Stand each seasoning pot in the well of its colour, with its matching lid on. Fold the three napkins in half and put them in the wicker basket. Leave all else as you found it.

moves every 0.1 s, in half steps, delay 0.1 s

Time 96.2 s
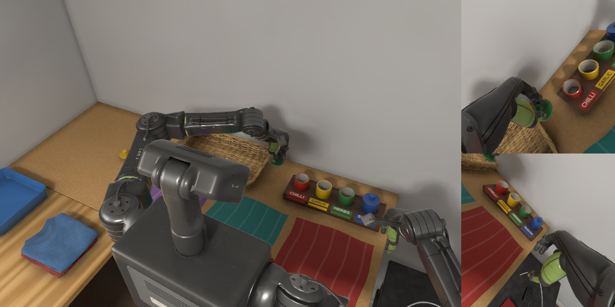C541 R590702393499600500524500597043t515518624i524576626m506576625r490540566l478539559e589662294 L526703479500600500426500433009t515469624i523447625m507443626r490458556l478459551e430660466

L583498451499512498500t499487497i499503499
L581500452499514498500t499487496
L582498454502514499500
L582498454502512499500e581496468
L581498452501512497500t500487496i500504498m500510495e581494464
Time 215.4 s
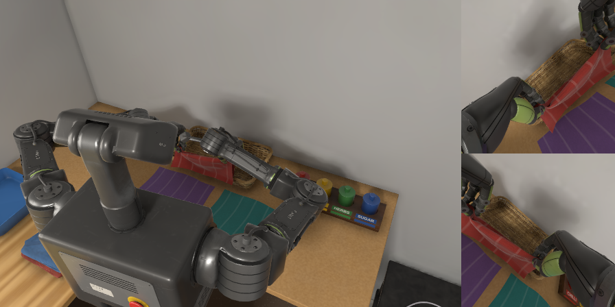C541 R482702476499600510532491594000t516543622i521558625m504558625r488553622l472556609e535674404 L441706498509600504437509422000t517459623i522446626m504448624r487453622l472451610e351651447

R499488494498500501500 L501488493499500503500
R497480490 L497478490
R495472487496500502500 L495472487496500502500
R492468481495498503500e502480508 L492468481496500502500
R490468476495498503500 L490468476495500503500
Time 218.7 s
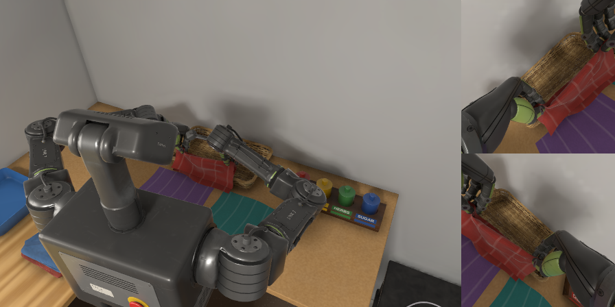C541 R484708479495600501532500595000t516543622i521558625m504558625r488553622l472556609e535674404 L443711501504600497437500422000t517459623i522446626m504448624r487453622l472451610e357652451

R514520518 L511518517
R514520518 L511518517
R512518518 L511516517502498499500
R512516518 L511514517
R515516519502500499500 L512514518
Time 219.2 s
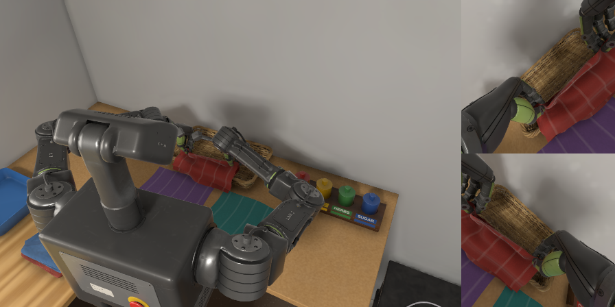C541 R487714485495600501532500595000t516543622i521558625m504558625r488553622l472556609e533676404 L446716507504600497438500422000t517459623i522446626m504448624r487453622l472451610e362654453

R513518520 L512514518502500499500e525506509
R513518520 L512514518e525502509
R513516520503500501500 L512514518
R512516518 L512514518502500499500
R515516519502500499500 L512514518
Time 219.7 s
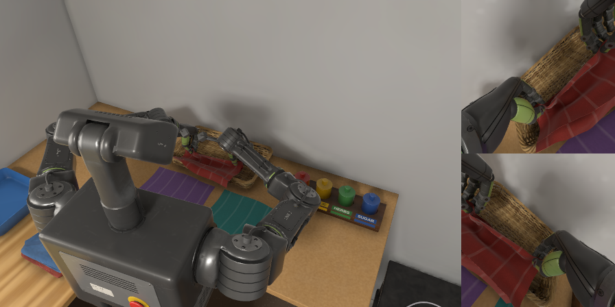C541 R491720491495600503532499595000t516543622i521558625m504558625r488553622l472556609e531677405 L450721513505600498438501422000t517459623i522446626m504448624r487453622l472451610e368656455

R515514519 L513512520502500499500
R513514520504500498500 L513512520
R514512522 L512512518504500498500
R514514522 L512512518
R514512522504502498500 L513510520504500500500
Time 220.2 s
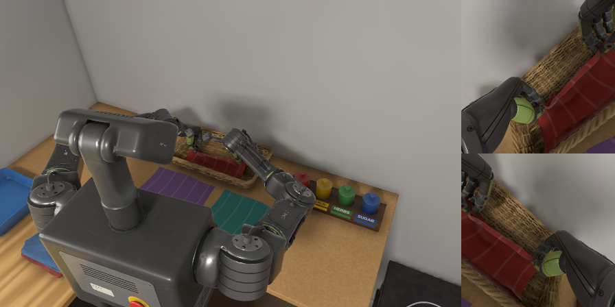C541 R494724498496600504532498595000t516543622i521558625m504558625r488553622l472556609e529678406 L453725519506600499438503422000t517459623i522446626m504448624r487453622l472451610e374659456

R514510522 L513510520
R514510522504500498500 L513510520504500498500
R516508521504500498500 L514508522505500497500
R516506521505500497500 L514504522505500497500
R515504524508500498500 L515504519505500497500
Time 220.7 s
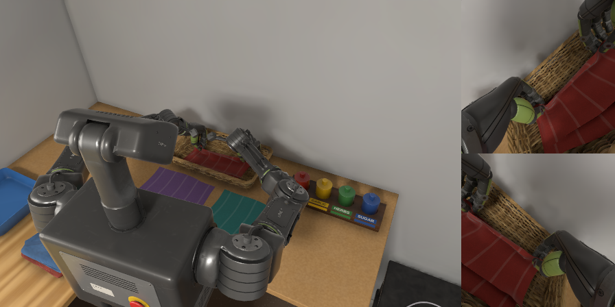C541 R498728505498600506532495595000t516543622i521558625m504558625r488553622l472556609e524677408 L457729526507600502438506422000t517459623i522446626m504448624r487453622l472451610e381662457

R514504522 L512504518506498499500
R511502517505500497500 L510502515
R508500511 L507498510504500498500
R506500506 L505498504
L503498501
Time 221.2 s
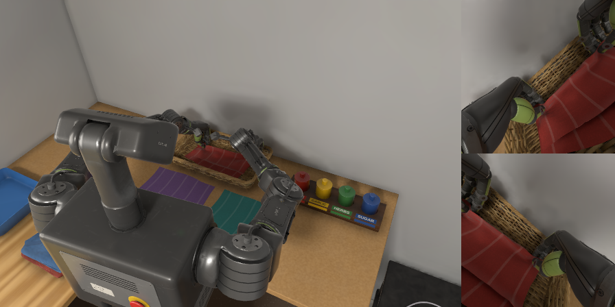C541 R501730510500599510532490594000t516543622i521558625m504558625r488553622l472556609e521677410 L459730531509599506438510422000t517459623i522446626m504448624r487453622l472451610e387665457

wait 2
R503498496
Li498515494m500504498
Rt501511496i499492497m500496499r500501500l500501500 Lt500487495i498511496m500502499r500497500l500498500
Rt499500500i500497499m500499500r500504500l500503500 Lt499498499i499502498m500497500r500492500l499494500
Rt499493502i500501500m500500501r500505500l500505500 Lt499505501i500497499m500494501r500491500l500492500
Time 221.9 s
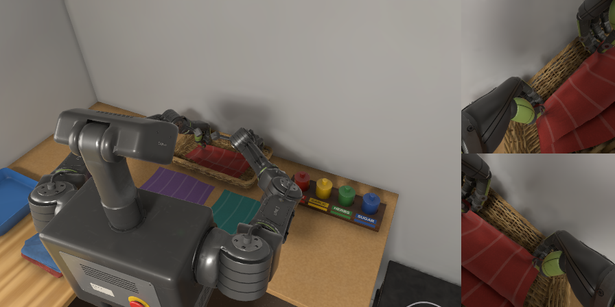C541 R501730511500599511532490594000t516543622i521558625m504558625r488553622l472556609e521677410 L460730531509599506438510422000t516459623i521446626m504448624r487453622l472450610e388665457

Rt499491502m500501500 Lt499506502i500496499m500494501r500492500l500489500
Rt499491502 Lt499507502m500495501r500494500l501495499
Rt500493501i500504501m500504500r500504500l500504500e499492503 Lt499507501i500495500m500495500r500493500l500494500
R500496496i500503500m500503500 L500496496t500504500m500497500r500495500l500496500
R500496496t500498500 Lt500502500
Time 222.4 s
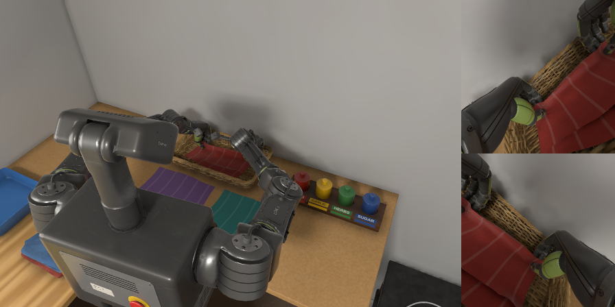C541 R501730510500599511532490594010t515534625i521559625m504559625r488559622l472561609e521676410 L460730531509599506438510422010t515466625i521441625m504440625r487441622l473440609e388665457

hold
R500498496t500497500i500503500m500503500r500504500l500503500 Lt500503500i500497500m500497500r500497500l500497500
R499498494 L500496496l500497500
R499498494t500495500i500505500m500505500r500505500l500505500 L499496494t500505500i500495500m500495500r500495500l500495500
R499498494i500504500m500504500r500504500l500504500 Lr500496500l500496500
R498496492t500496499i500505500m500505500r500504500l500505500 L499498494t500505500i500495500m500495500r500495500l500495500
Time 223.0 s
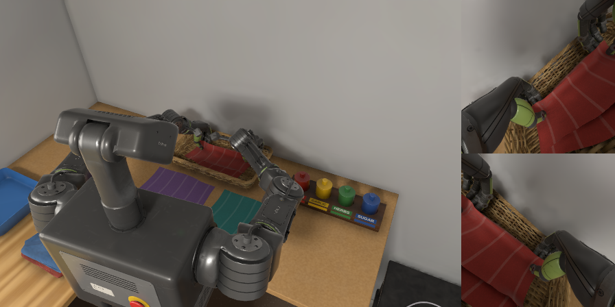C541 R501730510500599511532490594020t515529625i521564625m504564625r487565622l472567609e521676410 L459730531509599506438510422020t515471625i521436625m504436625r487435622l472433609e387665457

Rt500496499i500505500m500504500r500504500l500505500 Lt500504500i500496500m500496500r500496500l500496500
R499498494t500495500i500505500m500505500r500504500l500505500 L501498493t500505500i500495500m500495500r500495500l500495500
R499498494r500504500
L500496496
Lt501502500
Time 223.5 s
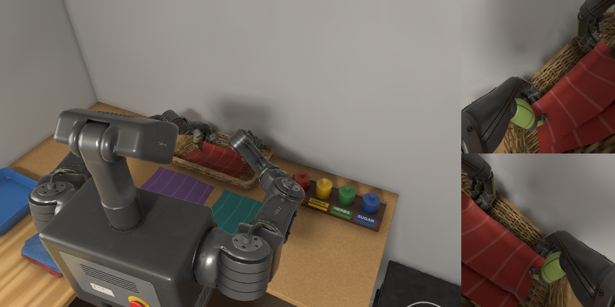C541 R500730509500599511532490594034t515523624i521571625m504571625r487571622l472574609e522677409 L459730530509599506438510422033t514477624i521429625m504429625r487428622l472426609e387665457

L500496496
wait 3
R500498496
R500500496
hold
R501500497
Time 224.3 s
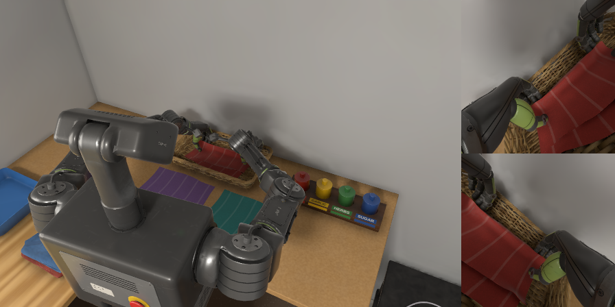C541 R500730509500599511532490594035t515522625i521572625m504572625r487573622l472574609e522677409 L459730530509599506438510422036t515479624i521428625m504428625r487427622l472426609e386665457

R501500497
hold
hold
R501498497
R500500496t500497500i500503500m500502500r500502500l500503500
R497500495
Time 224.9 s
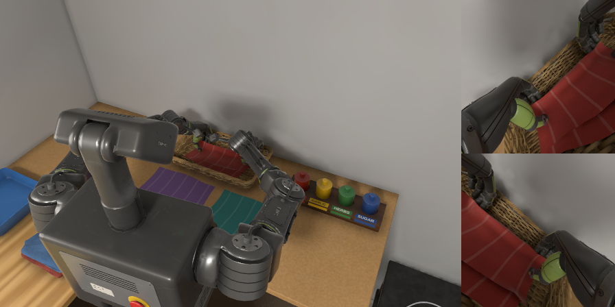C541 R500730509500599511532490594035t515522625i521572625m504572625r487573622l472574609e522677409 L459730530509599506438510422036t515479624i521428625m504428625r487427622l472426609e386665457

R496498493t500495500i500504500m500504500r500504500l500505500
R496498493t501496500
R498500492t501494500i500504500m500505500r500505500l500504500
R498500492r500503500
R496500493t500493500i500505500m500505500r500504500l501504500
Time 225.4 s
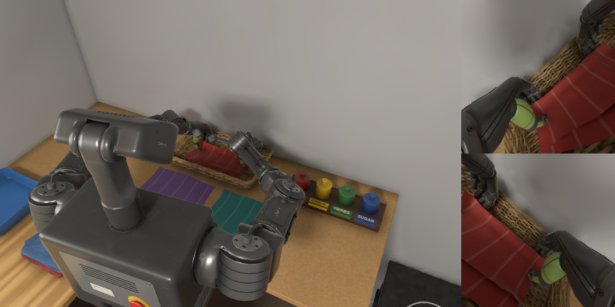C541 R499731508500599511532490594044t515517624i521577625m504577625r487577622l472580609e522677409 L459730530509599506438510422036t515479624i521428625m504428625r487427622l472426609e386665457

R496500493t500493500m500503500r500503500
R496500493t500491500i500504500m500504500r500505500l501503500
R496500493t501492499l500503500
R496500493t501491499i500504500m500504500r500504500
R495500491t501492499m500503500r500503500
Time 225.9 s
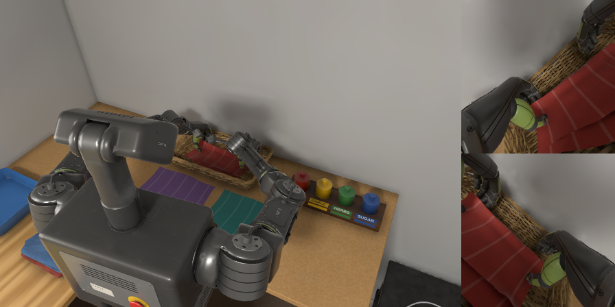C541 R498731507500599511532490594058t515509624i521582625m504583625r487584622l473585609e523678408 L459730530509599506438510422036t515479624i521428625m504428625r487427622l472426609e386665457

R496498493t500494500l500501500
Rt500497500l500502500
Rt500499501
Rt500501501
hold
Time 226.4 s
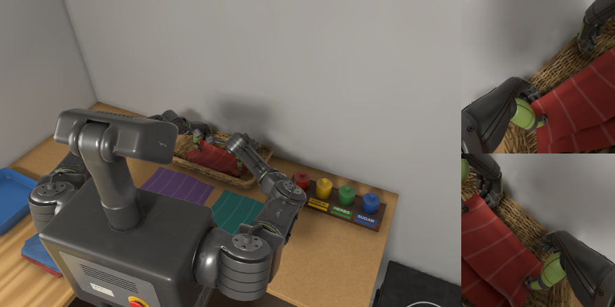C541 R497731506500599510532490594067t515503624i521585625m504585625r487586622l472588609e523678408 L459730530509599506438510422036t515479624i521428625m504428625r487427622l472426609e386665457

Rt500502500
Rt500503500
R501496497 L501492497
R501488497t499504500 L501486497
R502470499 L501470497t500501500i500499500m500499500r500499500l500499500
R502450499 L501452497
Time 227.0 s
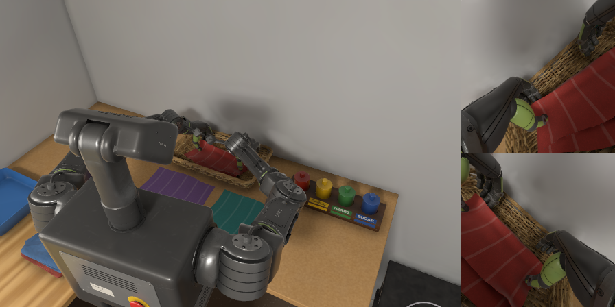C541 R497730506500599510532490594065t515506624i521585625m504585625r487586622l472588609e523678408 L459729530509599506438510422036t515479624i521428625m504428625r487427622l472426609e386664457

R501436497502500499500t501500500i500501500m500501500 L503436496i500498500m500498500r500498500l500498500e495466507
R502426495t501500500 L501428493t500501500e489462506
R504428482 L502428483t500502500i500498500m500498500r500498500l500498500e484464504
R505434466 L504436464
R506452447498502501500 L502452444498500501500t500503500i500497500m500497500r500497500l500497500
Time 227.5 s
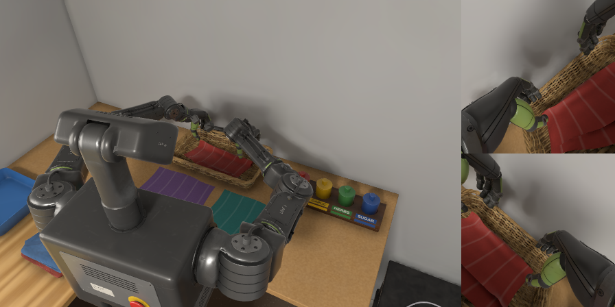C541 R498714505500599511532489594063t515508624i521586625m504586625r487586622l472588609e528672409 L459713529509599506438511422039t515480624i521426625m504426625r487425622l472424609e382655458

R506470431 L504470430496498502500
R507486424496502502500e549506465 L505486425t500504500i500497500m501497500r500497500l500497500
R509494423496502502500e547506464 L506492422496498502500
R508496421496502502500e542508464 L504494423t500503500i500497500m500497500r500497500l501497500
R507498419496502502500 L504494423497498499500t500502500
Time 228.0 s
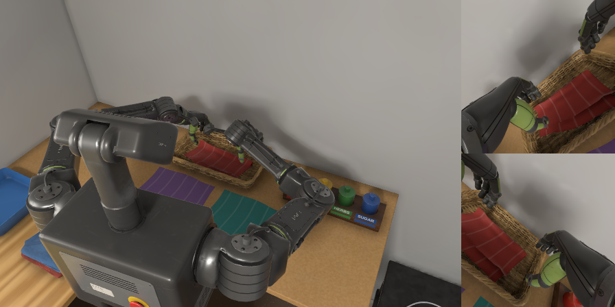C541 R499706488500599510534490594063t515508624i521586625m504586625r487586622l472588609e540672401 L460706511508600505439508421047t515484624i521422625m504422625r487422622l472420610e372651456

R508496421497504504500 L504494423496496500500t500503500i500497500m500497500r500497500l500497500
R508498421496504502500 L504496423
R511502422496502502500 L506498422496498502500t500503500i500497500m500497500r500497500l500497500e495496498
R511506422496502502500 L507502424m500498500e500496500
R513510423496502502500 L512508425498498501500t500502500m500498500r500498500
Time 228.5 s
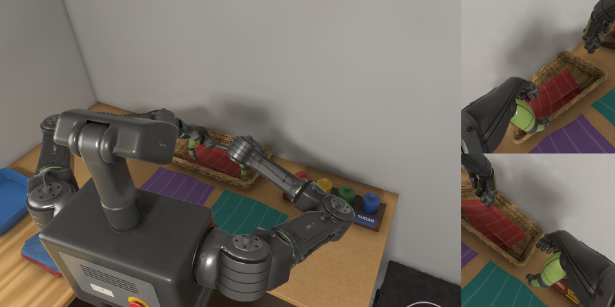C541 R501705466498600508536493593063t515508624i521586625m504586625r487586622l472588609e550676390 L461705490507600502441506419054t515488624i521419625m504419625r487418622l472416610e367650455

R514514424496502502500 L514514424498498501500
R515518426496502502500e530504450 L515516426496498502500t500502500i500499500m500499500r500499500l500499500
R515520426496504502500e529502448 L516520428m500499500
R515522426 L516522428498498501500t500502500i500498500m500498500r500498500l500498500
R515522426498502501500 L516522428498496501500l500499500
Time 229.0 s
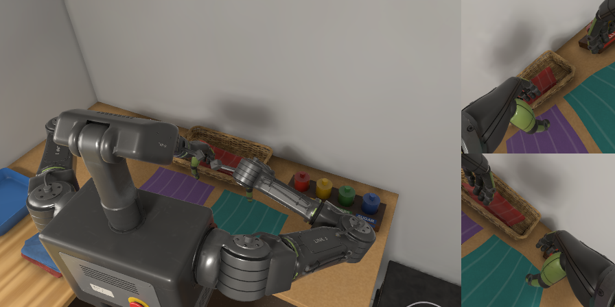C541 R505709446497600506539495592063t515508624i521586625m504586625r487586622l472588609e559678376 L464709471507600501443504418058t515490624i521417625m504417625r487416622l472414609e370653456

R515522426498502501500 L516520428i500498500l500499500
R515522426498502501500 L516520428498498501500t500501500m500499500
R514520432498502501500 L514520433t500501500m500499500r500499500l500499500e543518504
R511516440498502501500 L514518441498498501500
R510512454498502501500 L511512453
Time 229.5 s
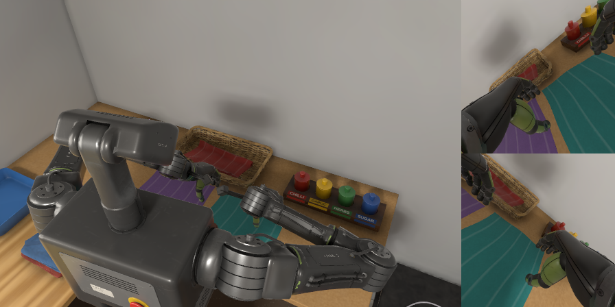C541 R510716426496600505541496591063t515508624i521586625m504586625r487586622l472588609e565679359 L469715451506600500445503416062t515492625i521415625m504415625r487414622l472412609e379659457

R507510471 L505508468
R502506487497500499500 L502504483498500501500
L499502494l500499500
R497498499
hold
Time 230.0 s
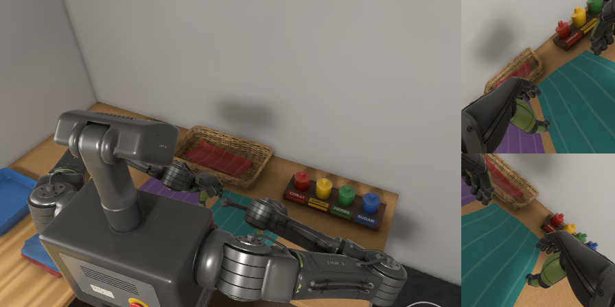C541 R511718419496600504541498591063t515508624i521586625m504586625r487586622l472588609e567678353 L471718444505600499446502416062t515492625i521415625m504414625r487414622l472411609e385662457

Ll501500500
hold
hold
L496498502l499499500
hold
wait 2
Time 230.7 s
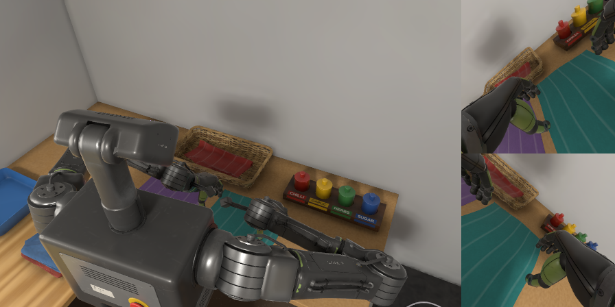C541 R511718419496600504541498591063t515508624i521586625m504586625r487586622l472588609e567678353 L470718444505600498446502416062t515492625i521415625m504414625r487414622l472411609e384662457

R498502496 L497502499t500501500i500499500m500499500r500499500
R497506495t500499500r500501500l500501500 L497508499
R497516495 L499518498
R498524496i500501500m500501500 L499526498i500499500
R500532496e499506489 L498534496502500499500
R500536496t500499500e499506489 L498538496t500501500m500499500r500499500
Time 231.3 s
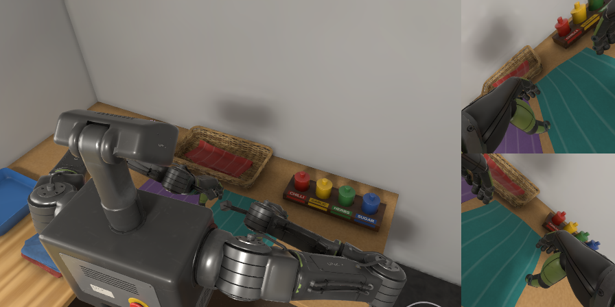C541 R511722419496600504541498591064t515507624i521586625m504586625r487587622l472589609e566679351 L470722444505600498446501416064t515493625i521414625m504413625r487413622l472411609e384665457

R497536495e497510490 L500536496
R498530496501502502500e495510491 L499530498500498500500
R497518499e497506495 L499520498
R499510498 L499512498
R499504498
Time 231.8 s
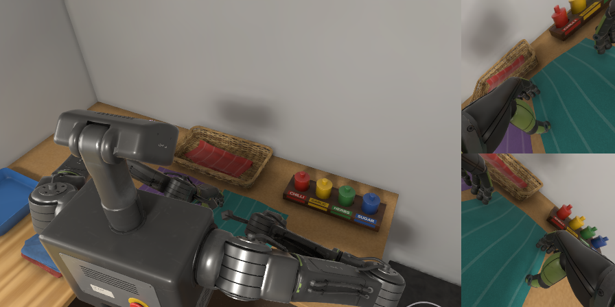C541 R511730418496600504542498591065t515507624i521587625m504587625r487587622l472589609e566681349 L470731444505600499446502416065t515493625i521413625m504413625r487412622l472411609e385670455

hold
R497498499
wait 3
R497498499
R496498500
hold
hold
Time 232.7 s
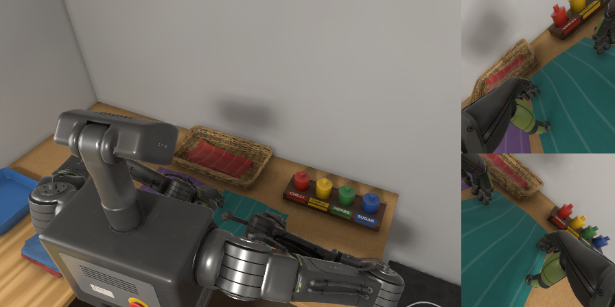C541 R511731418496600504542498591065t515507624i521587625m504587625r487587622l472589609e566682349 L470731444505600499446502416065t515493625i521413625m504413625r487412622l472411609e385670455

hold
R499500498 L499502498
R499504498 L499506498
R497510499 L497510499
R497512499 L497510499
R497510499 L497512499501500502500
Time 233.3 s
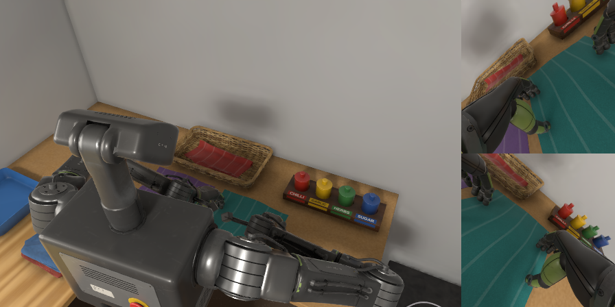C541 R511733418496600504542498591065t515507624i521587625m504587625r487587622l472589609e565682349 L471733444506600499446502416066t514494624i521413625m504413625r487412622l472411609e385671455

R499510498 Lt501500500
L496508500
R499506498
L496506500
hold
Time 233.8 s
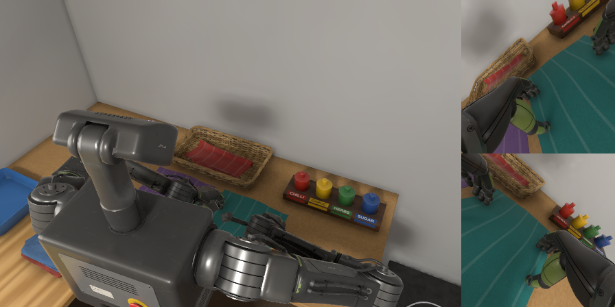C541 R511733418495600504542499591065t515507624i521587625m504587625r487587622l472589609e565682349 L471733444505600499446501416066t515494624i521413625m504413625r487412622l472411609e385671455

R499504498
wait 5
Rt501500501 L497504499500500500500
L497506499
R499506498499500498500 L497506499500500500500
Lm499500501
hold
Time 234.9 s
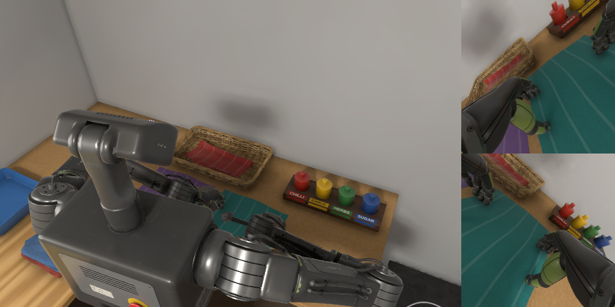C541 R511733418495600504542499591065t515506625i521587625m504587625r487587622l472589609e565682349 L471733444505600498446501416066t515494624i521413625m504413625r487412622l472411609e385671455

R498504496t502500500
Rt501501500i500497500m500499500r500494500l500494500 Lt501499501
R499504498t500506500i499494500m500497500 L495506498498498501500
Rt500499499i500501500m500501500r500501500l500500499
Ri500503500m500501500l500504500
Lt501501500i500501500r500504500l501503500
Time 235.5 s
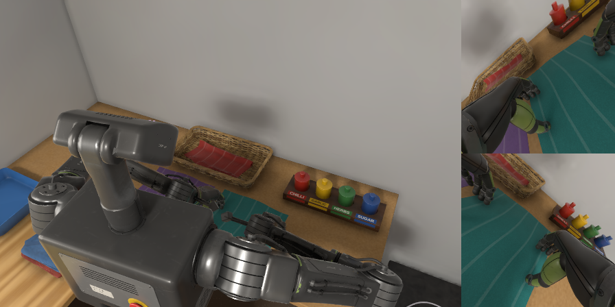C541 R511733418495600503542499591062t515507625i521583625m504586625r487583622l472584609e565682349 L471733444505600498446501416065t515493625i521413625m504413625r487412622l472411609e385671455

Rt500501500i500499500m500499500r500498500l500498500 L497506499t501496500i499504500m500502500r500506500l501506500
R500504500t500502500r500499500l500499500 L498506501t501487499i499509500m500504499l500505500
R501504502i500499500r500496500l500497500 Lt502478498i499512500m500507499r500504500
Rt501511500i500496500m500498500r500495500l500497500 L497506504t502477497i500511499m500508499r500503500l500502500
R502504504502500499500t501521499i500492500m500495500 L499504507502500499500t502476497i500510499m500510500r500506500l500505500
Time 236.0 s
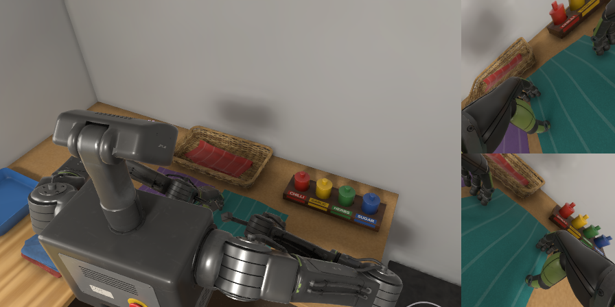C541 R511733418496600503542499591064t515506624i521585625m504585625r487585622l472587609e565682349 L471733444504600498446500416057t515491625i521421625m504415625r487418622l472417609e385671455

R503504505t502528497i500488499m500493499 L502504508t501483497i500508499m500510500r500509500l500509500
Rt502528497i500490499m500493499r500498500l500498500 L500502504t500494499m500508500r500509500
R504504507t502525496i500490499m500492499r500495500l500495500 L499502503t499503501i501500500m500504500r500504500l500504500
R503502505t499494502i500501501m500501501r500496500l500496500 L499504503t499510502i500494501m500501500r500498500l500498500
R501502502502500499500t498483503i500505501m500500502r500499500l500499500 L499504503502498499500t499513502i500491501m500498501r500494500l500495500
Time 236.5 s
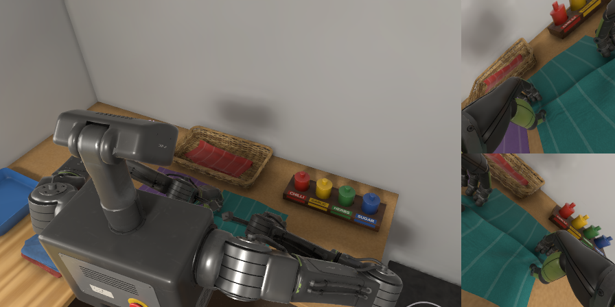C541 R512733419496600504542499591027t517532622i521572624m504577624r487579622l472581610e565682349 L471733445505600499446502416026t516470622i521432624m504425625r487428622l472425609e385671455

R501502502t498484503i500505501m500500502r500499500l500499500 L498502501i500494501m500498501r500497500l500497500
R500504500t498486501 L498504501500500500500t499511501m500498501
R499506498t498486501 L498504501t499511502
Rt498486501i500499500 Lt499512502
Rt498486502 Lt499512502m500498501
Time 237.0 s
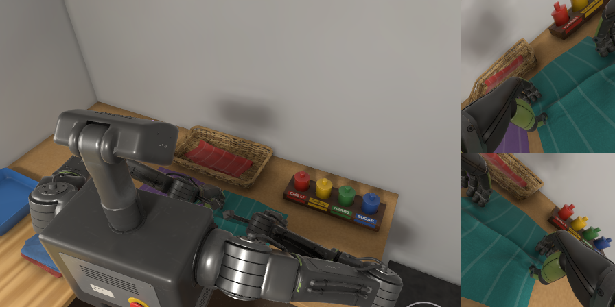C541 R512733421496600505542497591035t516524623i521576626m504574625r487576622l472578609e565682350 L472733446505600499446502416036t516477623i521425625m504426625r487424622l472422609e385671455

Rt498486502 Lt499512501
Rt498485502 L495506496t498513501
Rt498485501 Lt498513501
Rt498484501 Lt498513501
Rt499492501i500499500m500499500r500495500l500495500 Lt499506501m500501500r500504500l500505500
R499506494t500502500i500497500m500498500r500493500l500493500 L495506496t500497499i500503499m500502499r500506500l500506500
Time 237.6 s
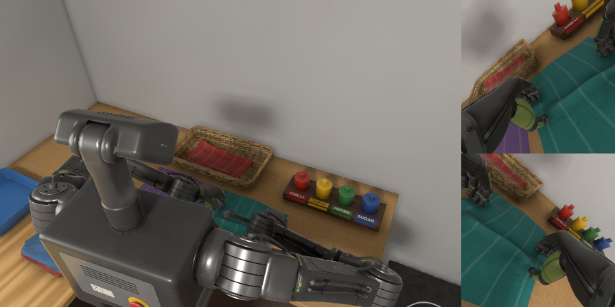C541 R512733421496600505542497591039t515521624i521575626m504575626r487576622l472578609e565682350 L472733447505600499446503416040t515479624i521425625m504424626r487424622l472422609e385671455

Rt499500500i500496500m500496500r500497500l500497500 L496506497t500489498i500507499m500504499
R499504498502500499500t500505499i500496499m500497499r500496500l500496500 L498504501t501481495i500510498m500506498l500503500
R501504502t500514497i500492498m500494498r500497500 L500502504502500499500t501479495i500510499m500506499
R502504504501500497500t501522494i500489497m500493498r500496500l500496500 L501502506t501483496i500508499m500506499r500502500l500503500
R506504506 L500502504t501490498i500507499m500506500r500504500l500504500
